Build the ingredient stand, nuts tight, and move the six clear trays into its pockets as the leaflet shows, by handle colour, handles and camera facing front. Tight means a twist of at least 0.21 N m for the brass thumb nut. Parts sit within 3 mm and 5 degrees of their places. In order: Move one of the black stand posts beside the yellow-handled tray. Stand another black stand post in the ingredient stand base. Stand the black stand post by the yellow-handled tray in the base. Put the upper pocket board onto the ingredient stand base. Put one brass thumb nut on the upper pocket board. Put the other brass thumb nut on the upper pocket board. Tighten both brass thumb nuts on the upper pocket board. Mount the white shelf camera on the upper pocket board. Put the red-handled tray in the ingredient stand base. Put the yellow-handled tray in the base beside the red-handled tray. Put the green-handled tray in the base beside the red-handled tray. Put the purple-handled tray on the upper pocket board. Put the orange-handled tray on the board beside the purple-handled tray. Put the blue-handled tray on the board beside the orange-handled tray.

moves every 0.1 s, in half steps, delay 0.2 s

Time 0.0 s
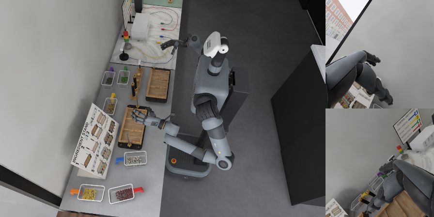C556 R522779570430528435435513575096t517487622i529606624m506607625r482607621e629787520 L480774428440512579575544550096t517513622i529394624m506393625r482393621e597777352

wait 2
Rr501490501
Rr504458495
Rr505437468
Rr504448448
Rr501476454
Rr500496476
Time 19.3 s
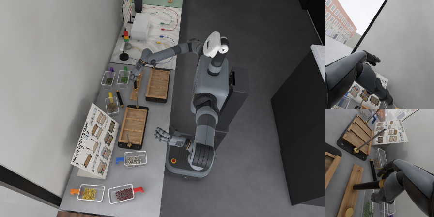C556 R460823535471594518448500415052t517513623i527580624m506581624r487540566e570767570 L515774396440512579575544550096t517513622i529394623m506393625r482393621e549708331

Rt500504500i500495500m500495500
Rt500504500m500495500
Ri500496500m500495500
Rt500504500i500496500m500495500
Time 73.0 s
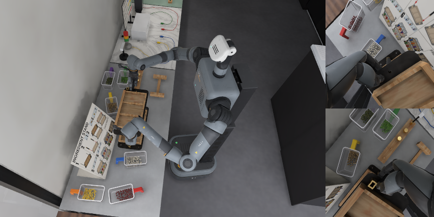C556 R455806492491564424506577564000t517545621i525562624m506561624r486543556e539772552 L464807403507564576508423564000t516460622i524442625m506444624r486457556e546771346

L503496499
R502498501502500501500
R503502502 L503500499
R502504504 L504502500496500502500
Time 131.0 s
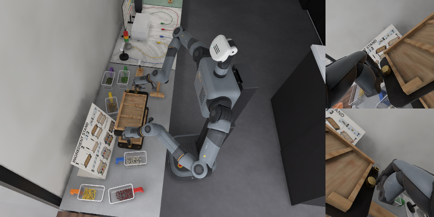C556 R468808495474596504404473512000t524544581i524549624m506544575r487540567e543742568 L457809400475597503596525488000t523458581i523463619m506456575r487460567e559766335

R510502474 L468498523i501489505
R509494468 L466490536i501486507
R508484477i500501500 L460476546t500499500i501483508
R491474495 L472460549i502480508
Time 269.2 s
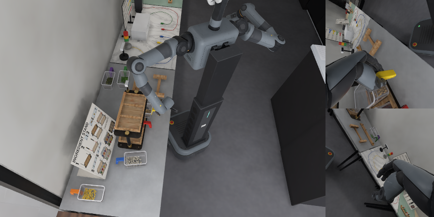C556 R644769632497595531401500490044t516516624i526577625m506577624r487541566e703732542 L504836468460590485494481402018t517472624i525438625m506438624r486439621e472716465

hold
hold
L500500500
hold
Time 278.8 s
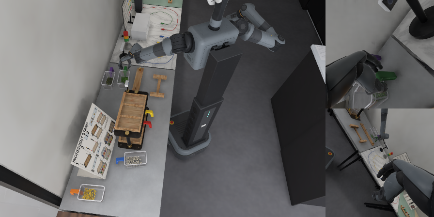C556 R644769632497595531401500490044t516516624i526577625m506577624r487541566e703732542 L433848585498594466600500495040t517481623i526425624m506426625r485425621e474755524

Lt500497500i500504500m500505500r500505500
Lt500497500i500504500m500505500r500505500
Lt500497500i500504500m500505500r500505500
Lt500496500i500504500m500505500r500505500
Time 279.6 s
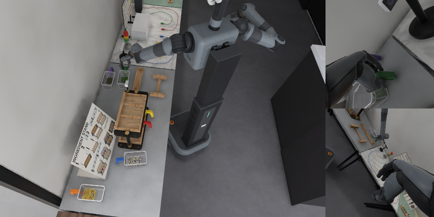C556 R644769632497595531401500490044t516516624i526577625m506577624r487541566e703732542 L433848585498594466600500495022t517474624i525435624m506437625r486437621e474755524

Li500504500r500499500
Li500502500
Lt501483496i499507498m500505498r500501500
Lt503468489i499515494m500510496r500504499
Lt505458481i498522490m500513494r500506498
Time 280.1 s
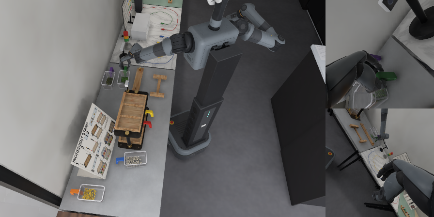C556 R644769632497595531401500490044t516516624i526577625m506577624r487541566e703732542 L433848585498594466600500495022t517476624i525438625m506437625r486437621e474755524

Lt505460482r500506498
Li498523490m500513494
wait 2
L500488500
L501474498500502500500e484482491
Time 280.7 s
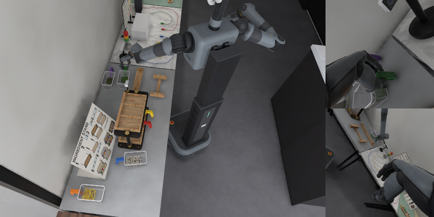C556 R644769632497595531401500490044t516516624i526577625m506577624r487541566e703732542 L433848585498594466600500495017t516472623i525438624m506439624r486438621e474755524

L506456494500508500500e473472478
L513444489500514500500e469464462
L525446480498518499500
L537458471498522499500
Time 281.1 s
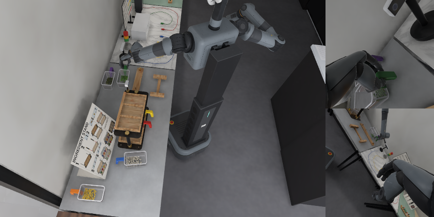C556 R644769632497595531401500490044t516516624i526577625m506577624r487541566e703732542 L434841585497594466600500490017t516472623i525438624m506439624r486438621e469749518

L551468455497528501500
L563472446497534501500
L573480440498536499500
L579488434498536499500e491460439
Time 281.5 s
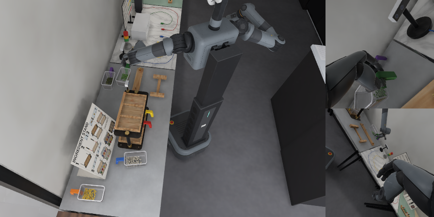C556 R644769632497595531401500490044t516516624i526577625m506577624r487541566e703732542 L444832577490594467596501471017t516472623i525438624m506439624r486438621e465741504

L580492433497536501500e495462449
L582496432497536501500e500470452
L585500431498536499500e503476454
L585504431498536499500e507482460
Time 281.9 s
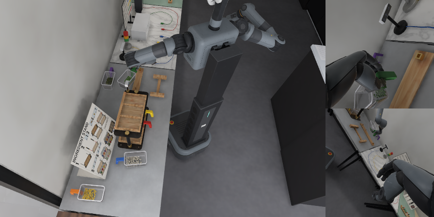C556 R644769632497595531401500490044t516516624i526577625m506577624r487541566e703732542 L461829563480594471584501446017t516472623i525438624m506439624r486438621e464733492

L583504430497534501500e507486463
L583504430497534501500e510492466
L584506433497534501500e509496468
L584506433498534499500
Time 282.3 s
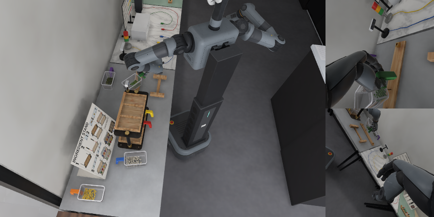C556 R644769632497595531401500490044t516516624i526577625m506577624r487541566e703732542 L479830548473593476567500425017t516472623i525438624m506439624r486438621e465730483

L586506434500536500500
L587506432499536502500t507461482
L587506432497534501500
L584506433497534501500e513516482
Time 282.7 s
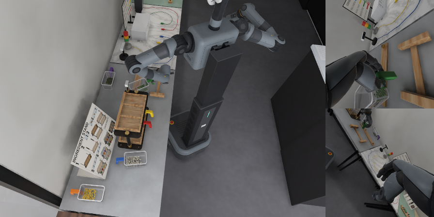C556 R644769632497595531401500490044t516516624i526577625m506577624r487541566e703732542 L498831533467593484544501410017t516472623i525438624m506439624r486438621e468731476

L584504433500534500500
L584504433500534500500
L582504432499532502500
L582502429499530502500
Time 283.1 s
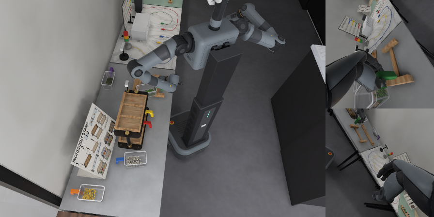C556 R644769632497595531401500490044t516516624i526577625m506577624r487541566e703732542 L516832519463593493519500402017t517472623i525438624m506439624r486439621e472735472

L580502428500528500500e523530483
L579502425498524499500e525532484
L574500422498518499500e531532478
L569498419500514500500e536530472
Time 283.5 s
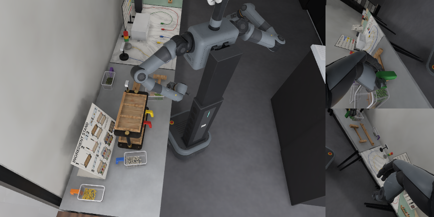C556 R644769631497595531401500490044t516516624i526577625m506577624r487541566e703732542 L537832502462592502495500400017t518472623i525438624m506439624r486439621e477742467

L565498415e540528470
L558498411499502502500e544524467
L549498406e544518467
L540496401e541512468
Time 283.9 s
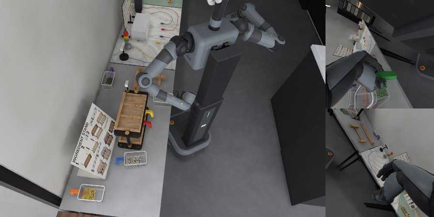C556 R644769632497595531401500490044t516516624i526577625m506577624r487541566e703732542 L549832486462592505489501401017t518472623i525438624m506439624r486439621e486748461

L530496399498500499500
L522496397
L511496396
L502496395t504461482i498524489
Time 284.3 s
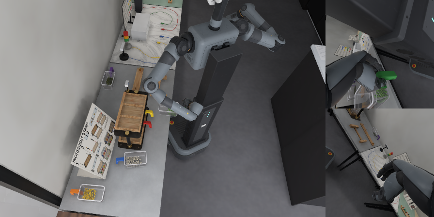C556 R644769632497595531401500490044t516516624i526577625m506577624r487541566e703732542 L557832464462593505488500401017t518472623i525438624m506439624r486439621e495749454

L490496396
L482496398e527480469
L469496404e520476472
L457498414
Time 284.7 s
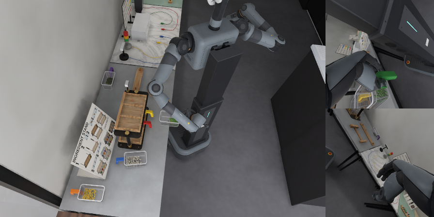C556 R644769631497595531401500490044t516516624i526577625m506577624r487541566e703732542 L557831441462593505488501401017t517472623i525439624m506439624r486439621e501746448

L447500428
L441502441
L432504454
L422506463
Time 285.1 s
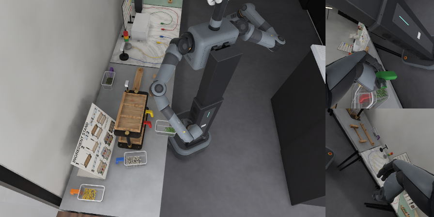C556 R644769631497595531401500490044t516516624i526577625m506577624r487541566e703732542 L547831423462593505488500401017t517472623i525439624m506439624r486439621e503743445

L413508478
L410510492
L414510502
L420510507
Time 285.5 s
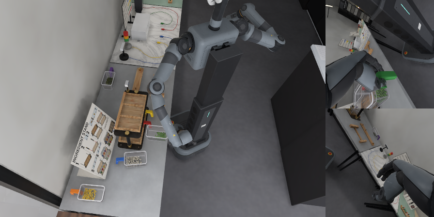C556 R644769631497595531401500490044t516516624i526577625m506577624r487541566e703732542 L530832416462593505488500401017t517472623i525439624m506439624r486439621e497740447

L422510511
L425510510
L428510510
L433510508
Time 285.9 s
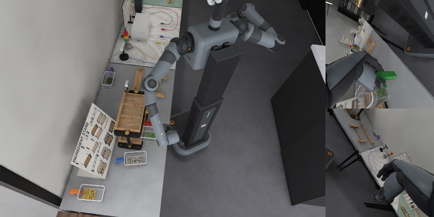C556 R644769632497595531401500490044t516516624i526577625m506577624r487541566e703732542 L512835418462593504489500401017t517472623i525439624m506439624r486439621e490737450

L438508508
L445506508
L458504506
L472504505
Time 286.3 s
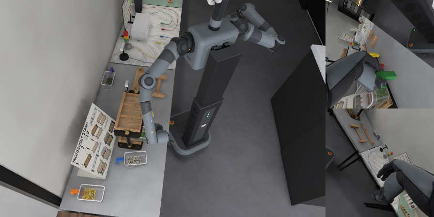C556 R644769631497595531401500490044t516516624i526577625m506577624r487541566e703732542 L497837419462593505488500401017t517472623i525439624m506439624r486439621e486736453

L486502501
L496498500
hold
hold
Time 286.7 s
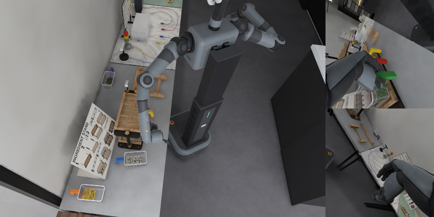C556 R644769632497595531401500490044t516516624i526577625m506577624r487541566e703732542 L492838420462593504488500401017t517472623i525439624m506439624r486439621e485735454

hold
hold
hold
hold
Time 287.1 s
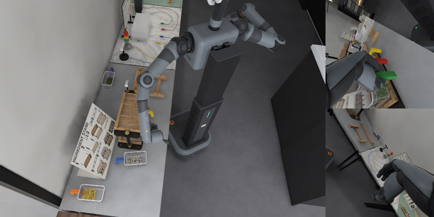C556 R644769632497595531401500490044t516516624i526577625m506577624r487541566e703732542 L492838420462592504489500401017t517472623i525439624m506439624r486439621e485735454

L491508500504502500500
L483516502507502499500
L483514502507500499500
L487510499507500499500
